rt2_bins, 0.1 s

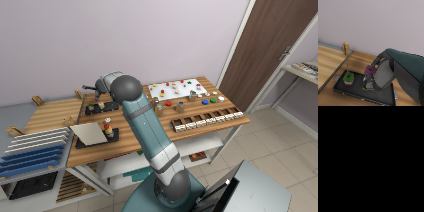R 784 6 977, 31 40 -86, 82 -58 2, 16, tips 18 25 106, 17 68 108, 6 44 67. Base. Head -42 44. Camera 1 118 1521, 54 -48 -69, -67 -74 0

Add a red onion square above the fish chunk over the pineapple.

0 128 128 115 122 132 135 220 128 128 128 128 128 128 128 128 128 128 128 128 128 128
